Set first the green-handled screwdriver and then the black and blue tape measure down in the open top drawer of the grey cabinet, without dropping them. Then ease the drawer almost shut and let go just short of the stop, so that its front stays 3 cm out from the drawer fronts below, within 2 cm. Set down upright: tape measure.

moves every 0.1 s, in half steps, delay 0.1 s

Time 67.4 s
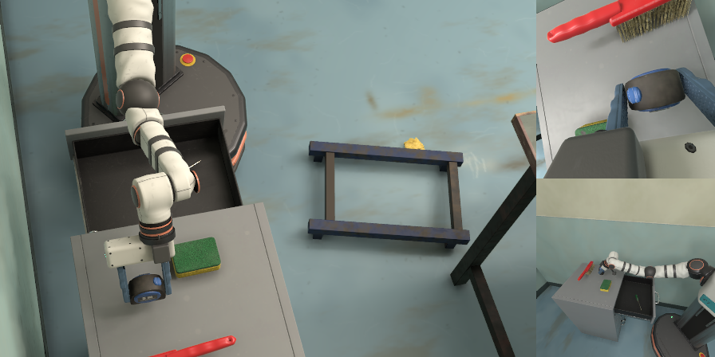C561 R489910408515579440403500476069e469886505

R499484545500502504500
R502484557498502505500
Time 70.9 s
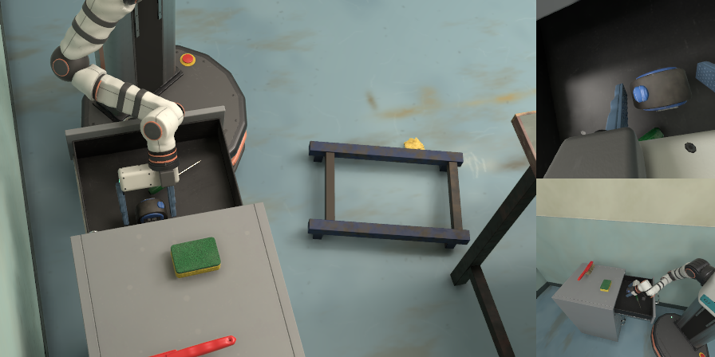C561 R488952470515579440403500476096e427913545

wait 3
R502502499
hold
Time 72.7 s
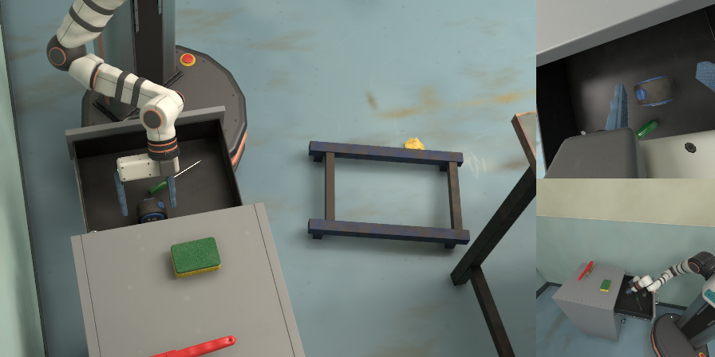C561 R487939470515579440403500476096e426900544

R503460501e497458499
R500462500e497460499
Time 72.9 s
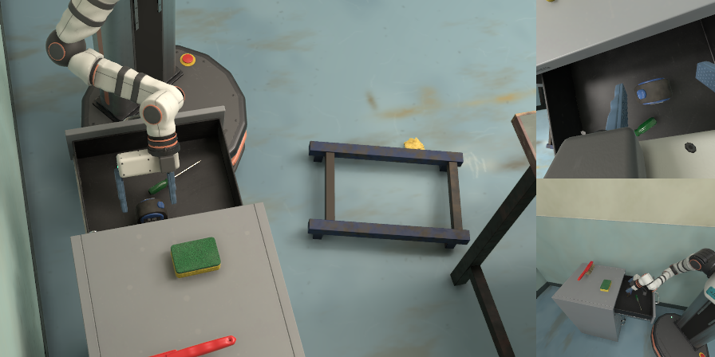C561 R488934470515579440403500476096e426896544

R500460500e497458499
R503456501e497456499
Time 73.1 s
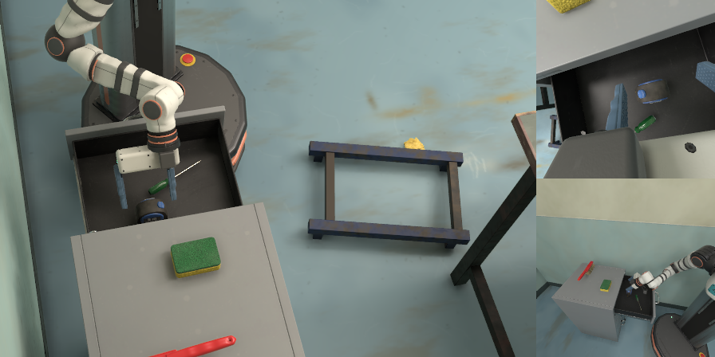C561 R488930470515579440403500476096e426892544

R503460501e500458500
R503460501e500460500
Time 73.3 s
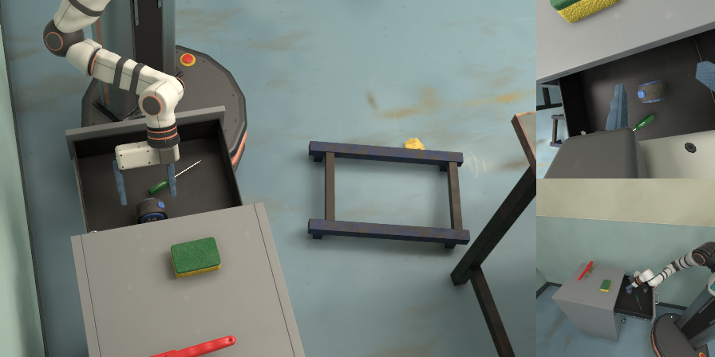C561 R487925470515579440403500476096e426887544

R501460502e497458499
R501460502e497458499
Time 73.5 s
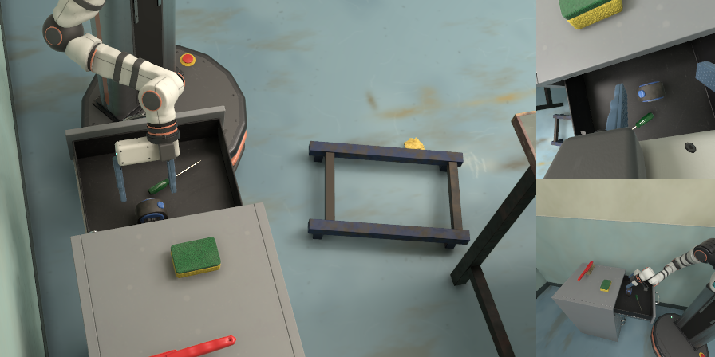C561 R488921470515579440403500476096e426883544

R503460501e500460500
R502460499e500460500
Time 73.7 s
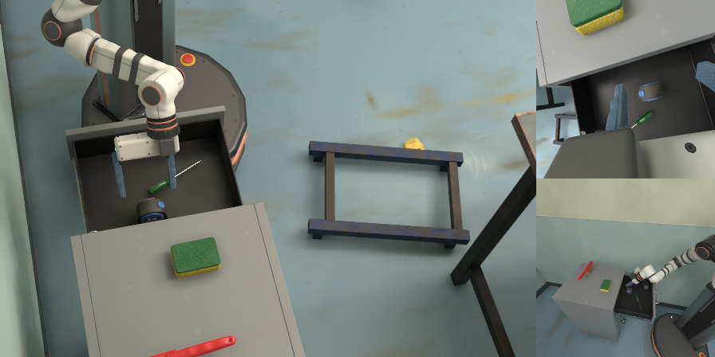C561 R487917470515579440403500476096e426878544

R502460499e497458499
R501460502e497458499
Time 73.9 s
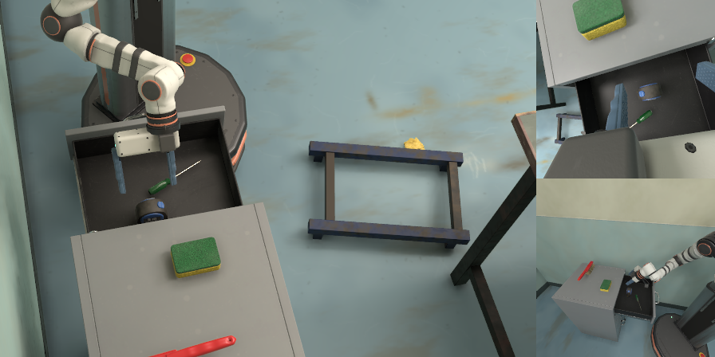C561 R488912470515579440403500476096e426874544

R501460502e498460501
R503466501e504462505
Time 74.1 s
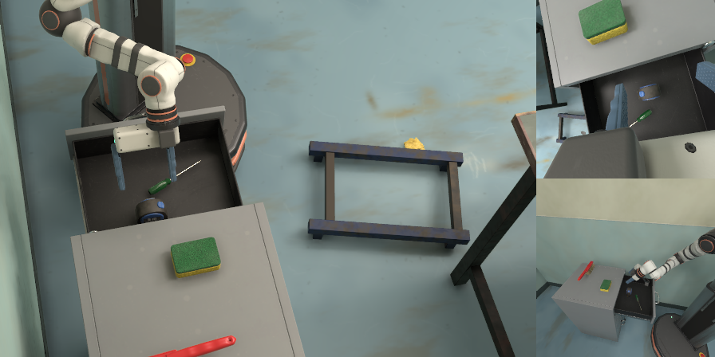C561 R487908470515579440403500476096e426869544

R503476501e507470508
R503488501e502484506
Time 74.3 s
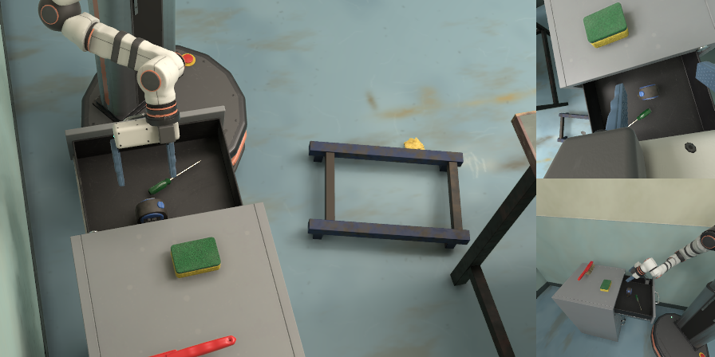C561 R487904470515579440403500476096e427865545

hold
hold
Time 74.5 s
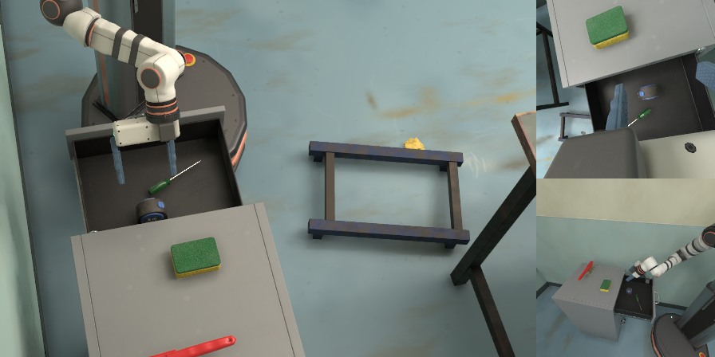C561 R488902470515579440403500476096e428863546

hold
hold
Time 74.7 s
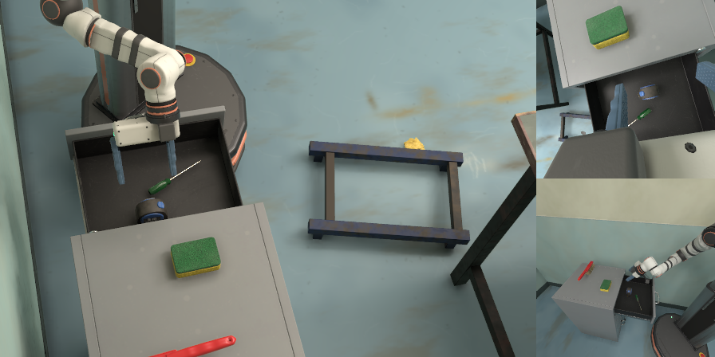C561 R488903470515579440403500476096e428863545

R496508525503500501500
R490520553506498500500
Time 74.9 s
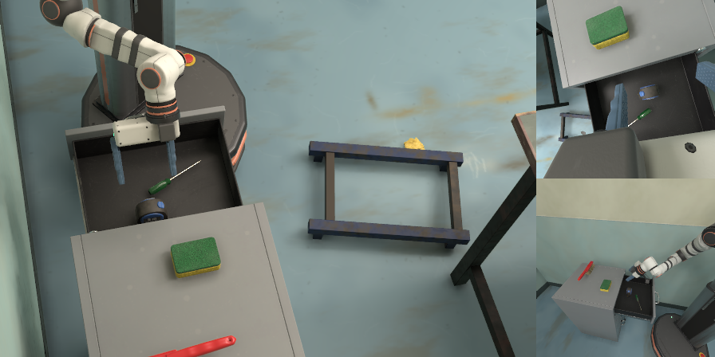C561 R488902470515579440403500476096e427863545

R484528572510498498500
R482534583513498500500
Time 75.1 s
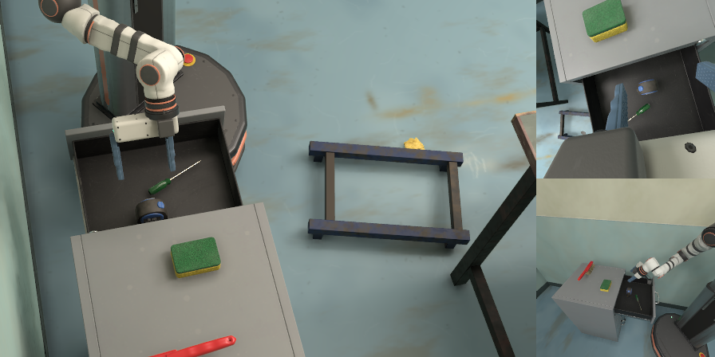C561 R486905475515580442403500475096e425863549

R479536589515498499500
R476534592516496498476
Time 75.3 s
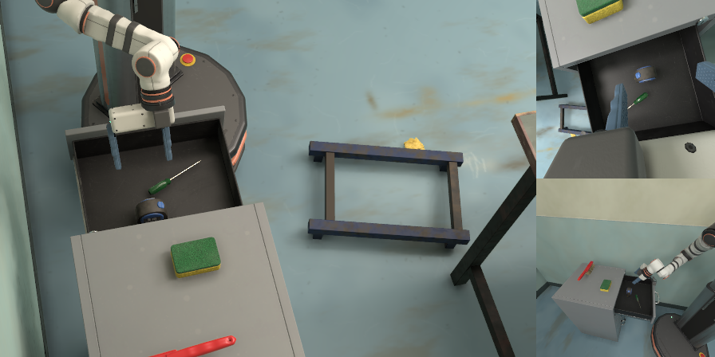C561 R484908484516583446403502475096e423863555

R474534593516496498500
R474534593516498498460
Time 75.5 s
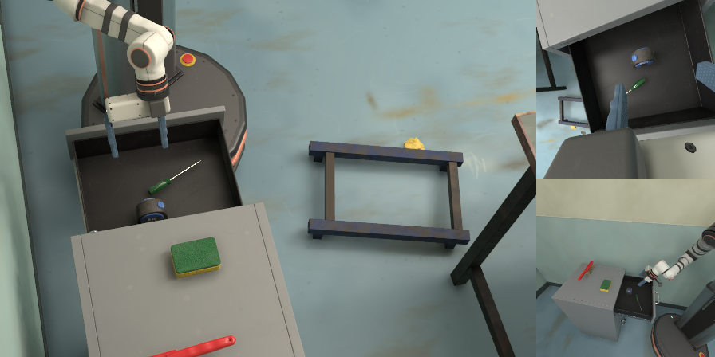C561 R481912494517585451404504474095e419861563

R472532593516498498466
R470532592518496498460
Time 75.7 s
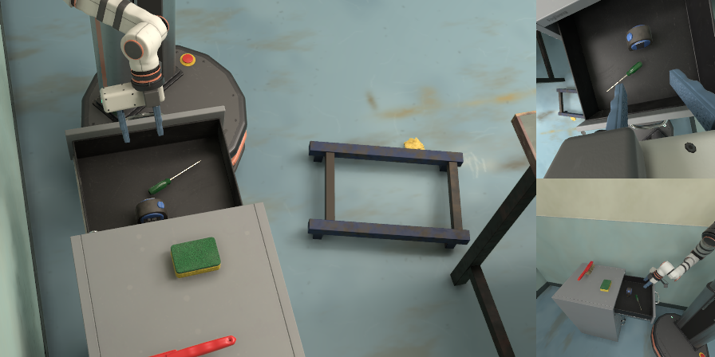C561 R478916504518588456404506474055e418859571

R470538588518498496471
R472548581518498496475
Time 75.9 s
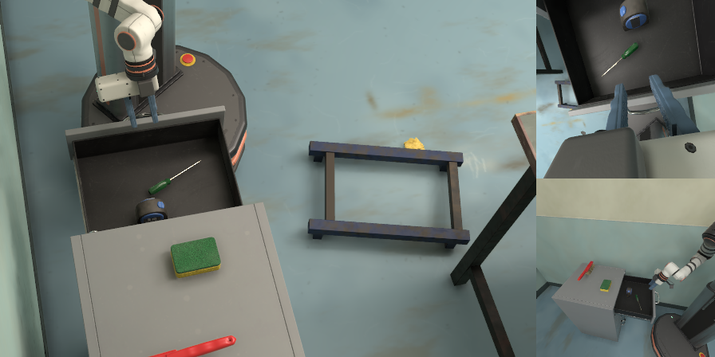C561 R474919514519590462404509473025e416856580

R479558565515498494500
R485564546513498495500
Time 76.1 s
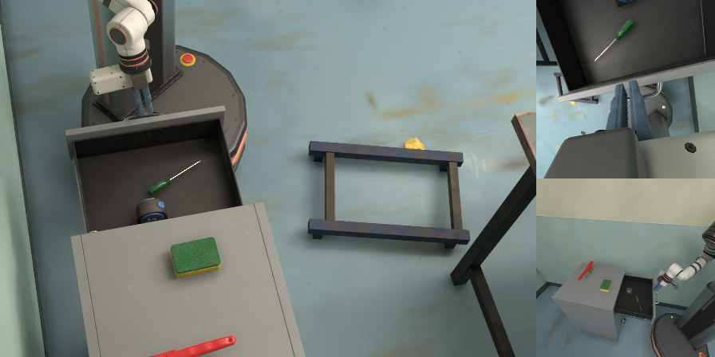C561 R471924523521592468404512473000e416853587

R493562522509498497500
R500552500
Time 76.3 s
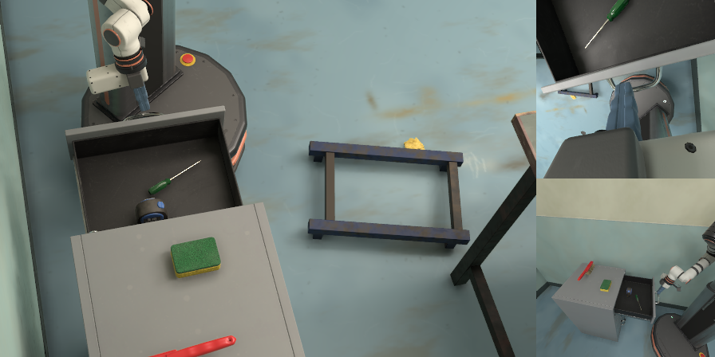C561 R469931528523593472405516473000e416852589

R502530495502500499500
hold
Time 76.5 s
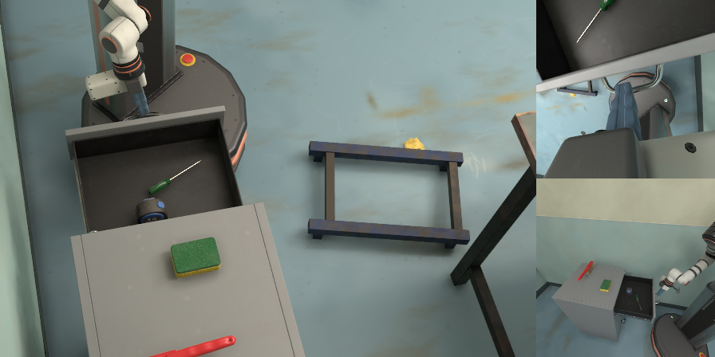C561 R469938528524593474405517473000e418854588

hold
hold
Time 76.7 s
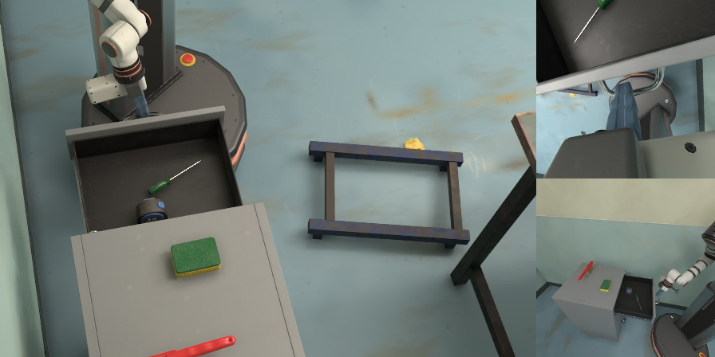C561 R469939528525593474405518473000e418855588

R502500499
hold
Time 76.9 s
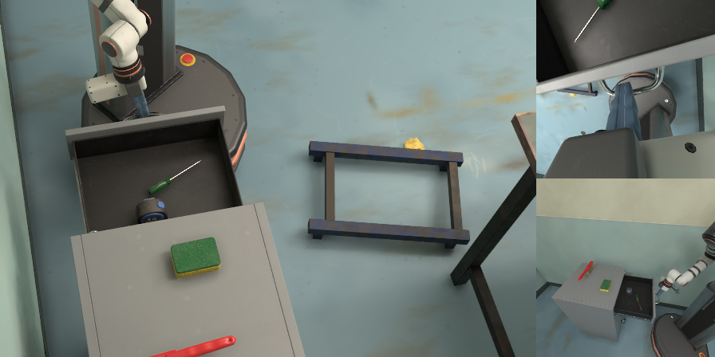C561 R469939528524593474405517473000e418855588

R504500499
R504500499
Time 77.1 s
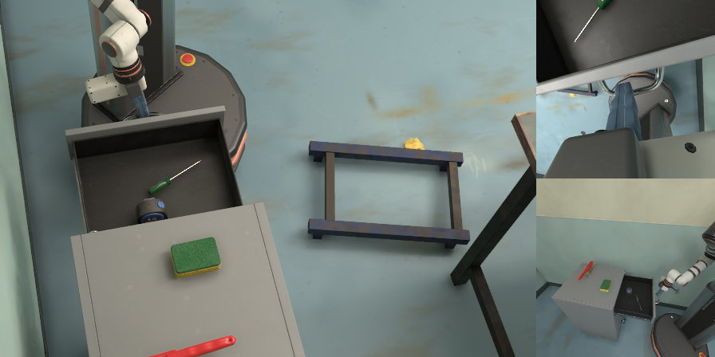C561 R469939528524594474405517473000e418855588

hold
hold
R505500490498500501500
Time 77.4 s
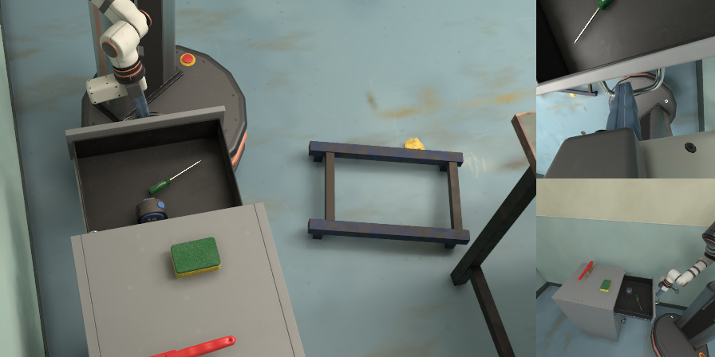C561 R469939528524594474405517473000e418855588

R507500478
R511500471498500501500
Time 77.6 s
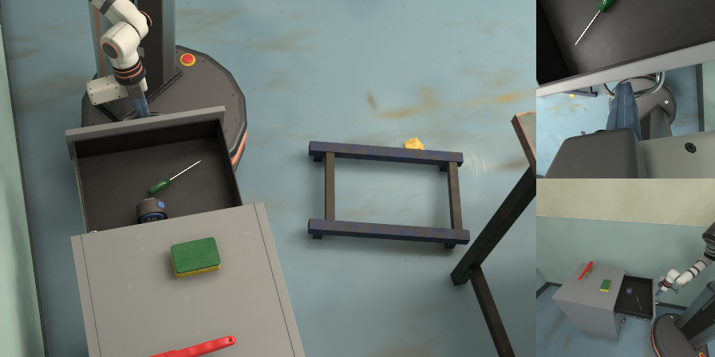C561 R469939526524593473405517473000e418855587

R511500466496500501500
R514500457494500500500
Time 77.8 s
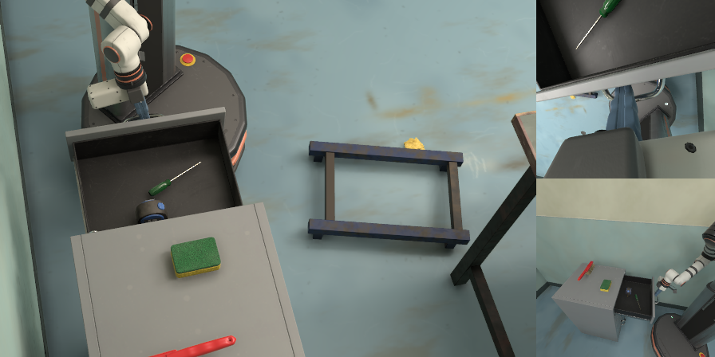C561 R470939523524593473405516473000e418856584

R516500450494502500500
R517500443494502502500
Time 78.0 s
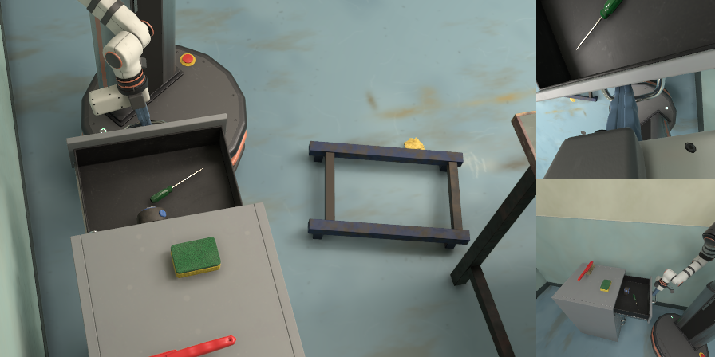C561 R471939519524593471405516473000e418858581

R518500438494500502500
R518498434494500500500
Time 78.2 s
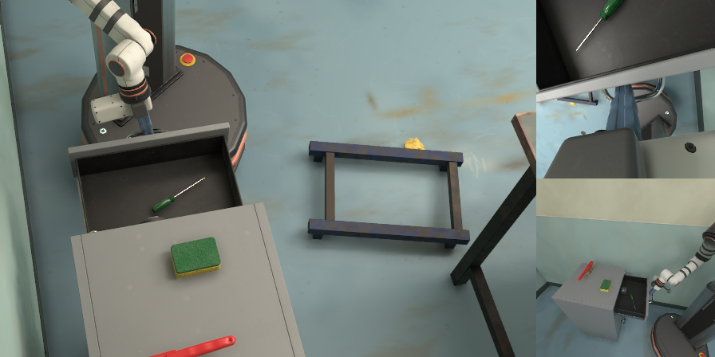C561 R473939512523592469405514473000e419860576

R521498429492502501500
R522498426490502502500
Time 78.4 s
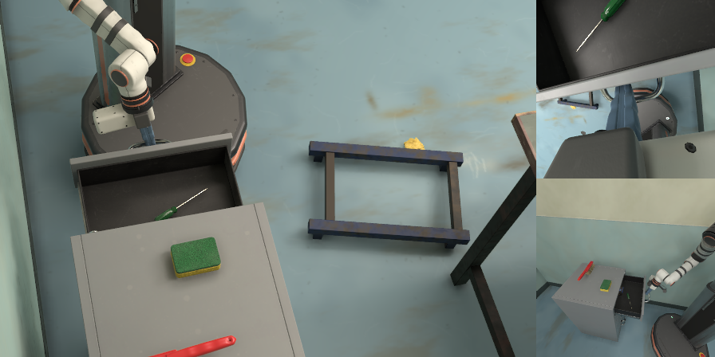C561 R475939505523592467405514473000e421862571

R521498424492502501500
R522498426492500501500
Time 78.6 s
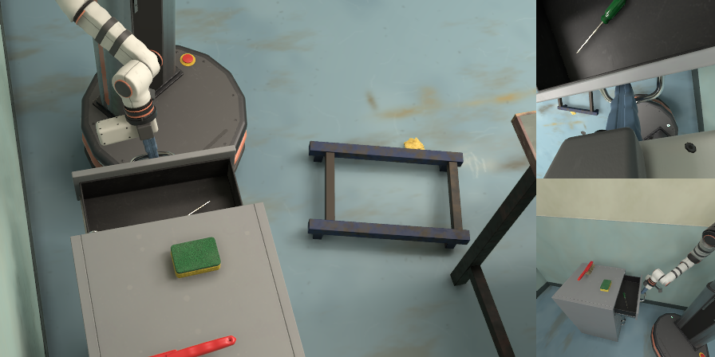C561 R477939497522591464405513473000e423864565

R521498429492500501500
R519498436492502501500
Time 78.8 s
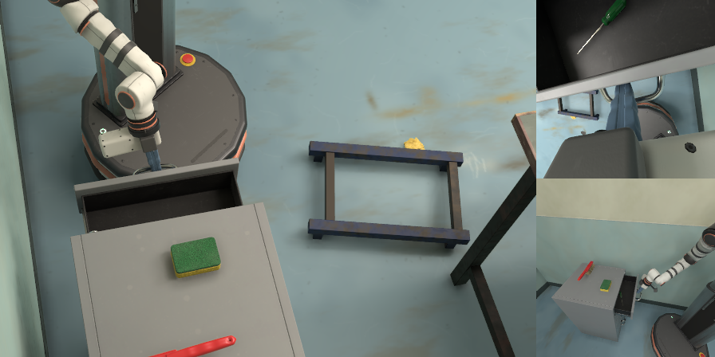C561 R479939488522590462405512473000e427866560

R517498441492502501500
R515498448492500501500
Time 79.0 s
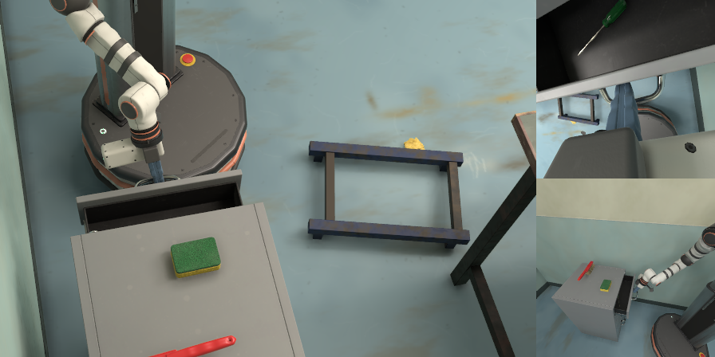C561 R481939481522589459404511473000e430868556

R514498450494500500500
R512500457494502502500
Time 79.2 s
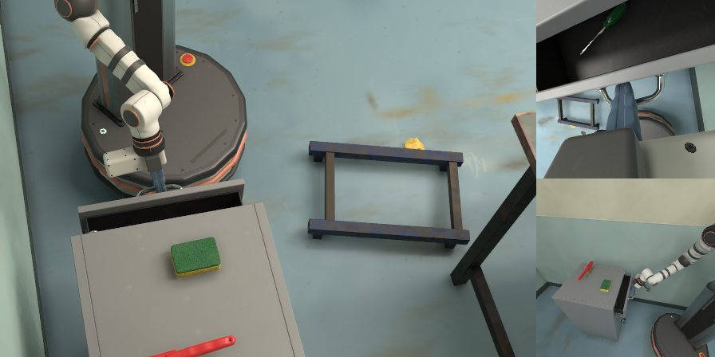C561 R482939476522588457404510473000e433869553

R511500462
R510500469496500501500
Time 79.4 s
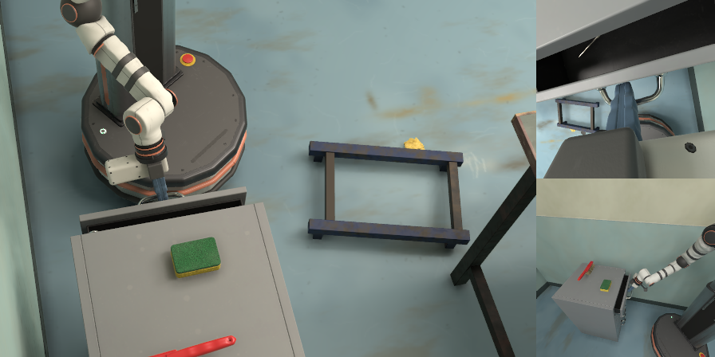C561 R484939471521587456404509473000e437870550

R507498474496500500500
R506498481
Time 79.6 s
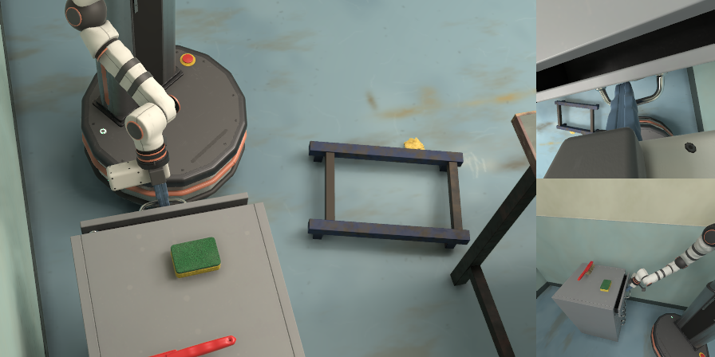C561 R485939468521587455404509473000e439870548

R505498483
hold
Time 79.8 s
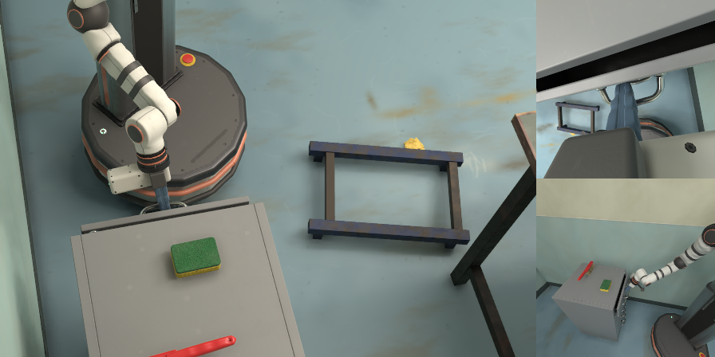C561 R485939466521586454404509473000e440870547

hold
hold
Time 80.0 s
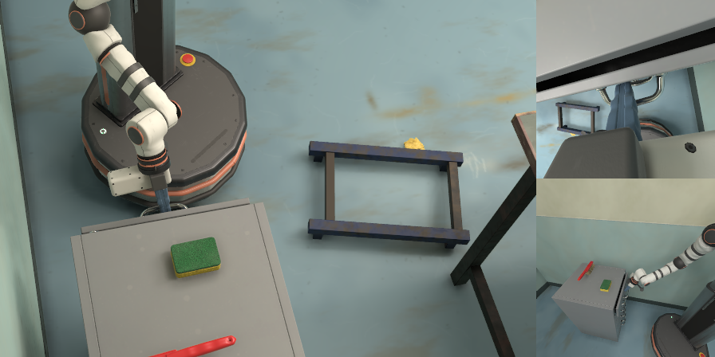C561 R485939465521586454404509473000e441870546

R497482520
R492466541498500501538
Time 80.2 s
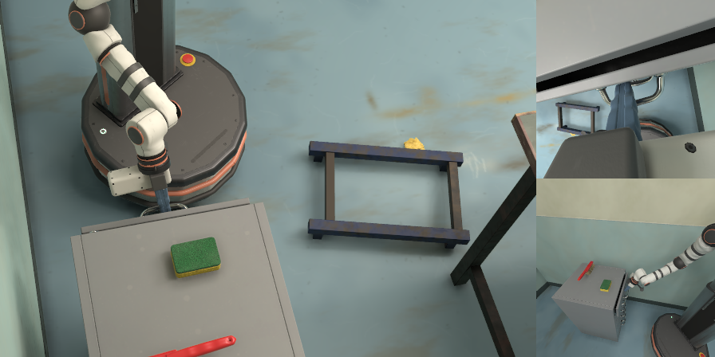C561 R485938465521586454404509473000e441870546

R487456558
R485450563500500500540
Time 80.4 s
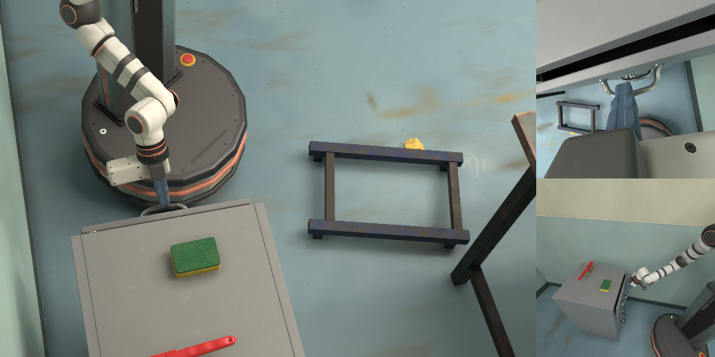C561 R484934470520586453404508473004e436869549

R487456558500500500540
R491466546500500500540
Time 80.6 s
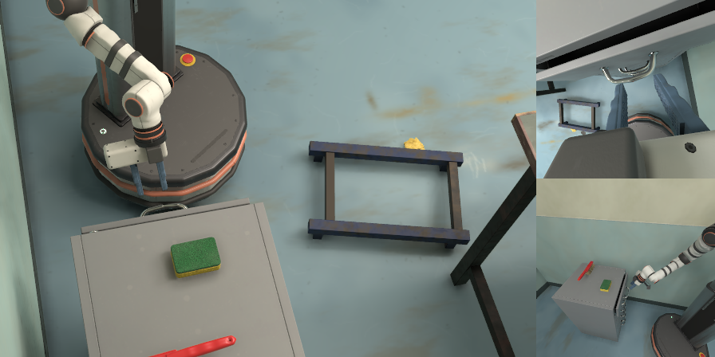C561 R482928477520586453404508473046e429866552

R495480527502500499540
hold
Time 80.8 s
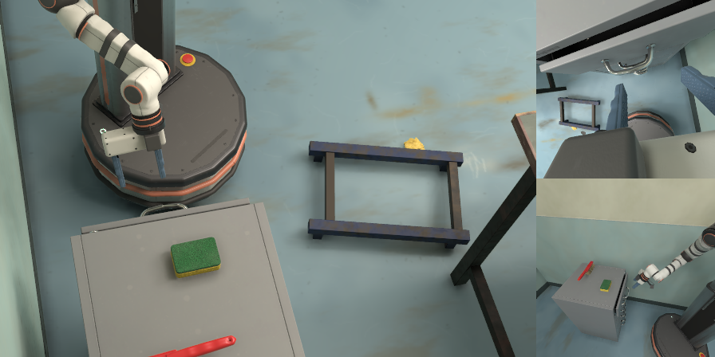C561 R481925481520586453404508473090e425864554

hold
hold
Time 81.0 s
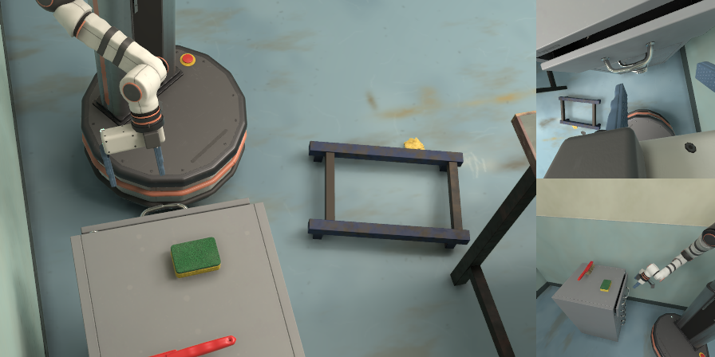C561 R481925482520586453404508474095e423863554

hold
hold
R501500504
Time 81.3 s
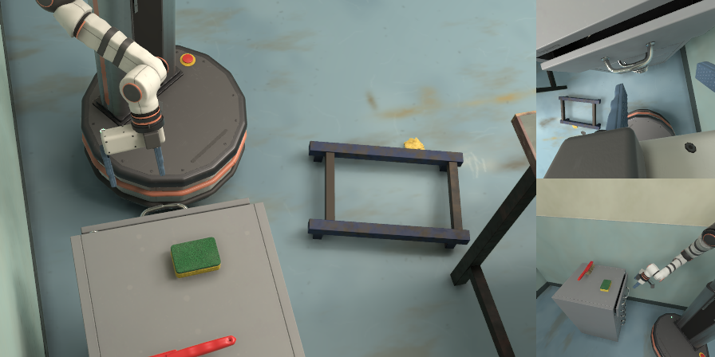C561 R481925482521586454404509473095e423863554

hold
R501498502
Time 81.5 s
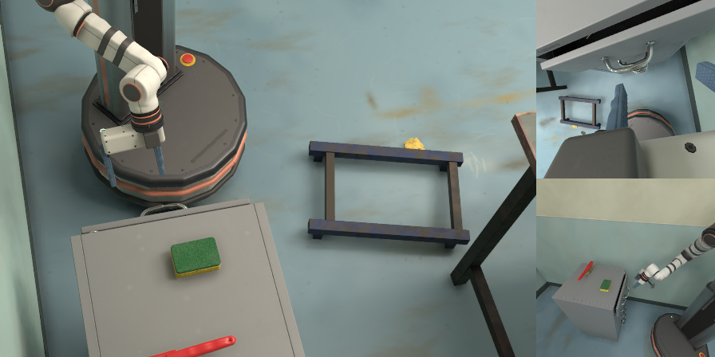C561 R481925482520586454404509473095e423863554

hold
hold
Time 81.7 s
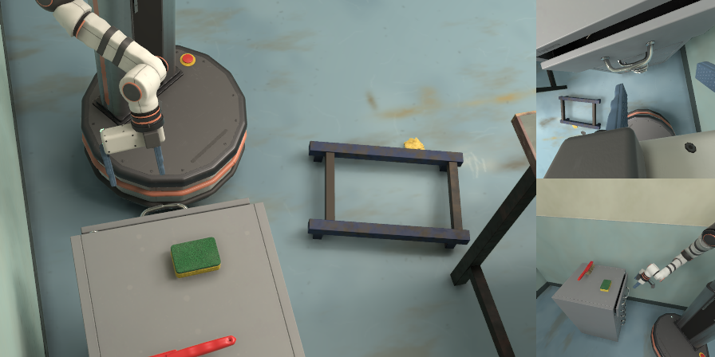C561 R481925482521586454404509473095e423863554

hold
hold
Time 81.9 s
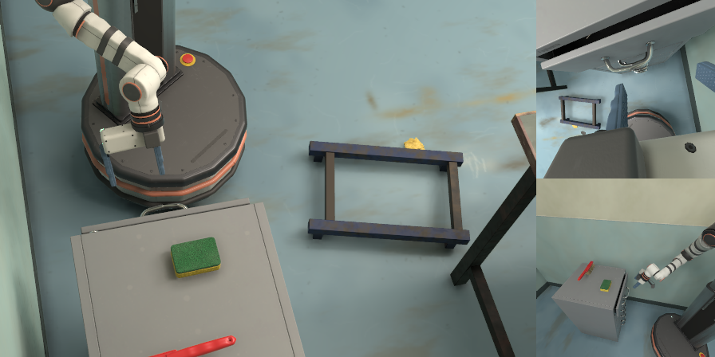C561 R481925482521586454404509473095e423863554

hold
hold
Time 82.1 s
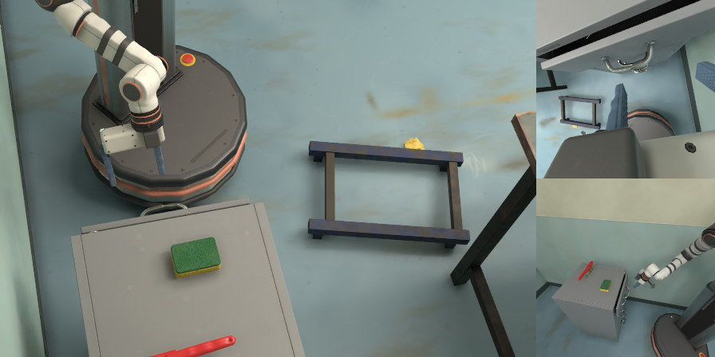C561 R481925482521586454404509473095e423863554

hold
hold
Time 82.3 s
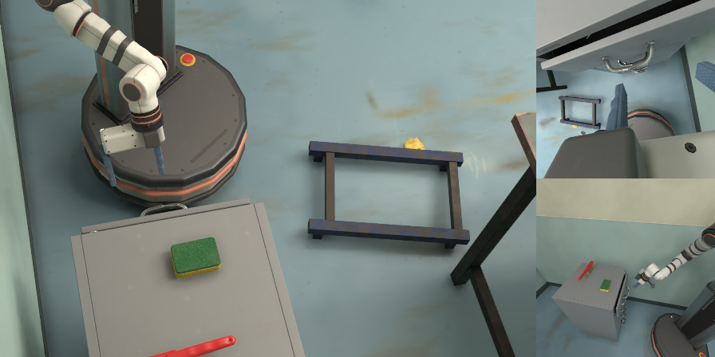C561 R481925482521586454404509473095e423863554

hold
hold
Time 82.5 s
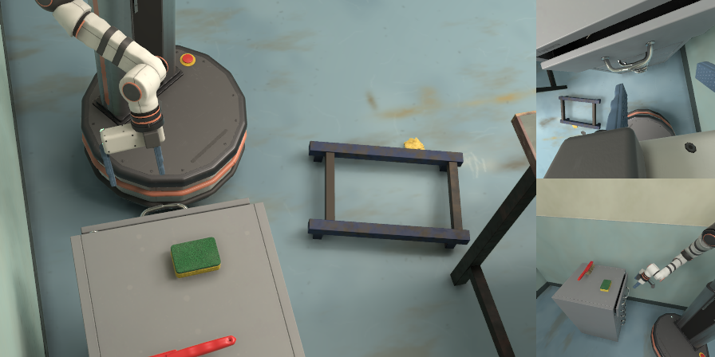C561 R481925482521586454404509473095e423863554

done
